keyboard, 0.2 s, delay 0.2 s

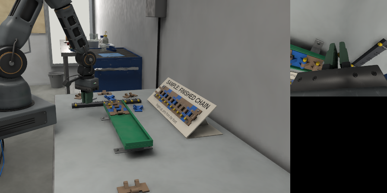R -251 376 1160, -1 100 0, -85 -1 52, 8. Base. Camera 459, 1 29 96, 100 -2 0

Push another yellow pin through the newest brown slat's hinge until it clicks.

> d19 f9 s29 i1 e14 x8
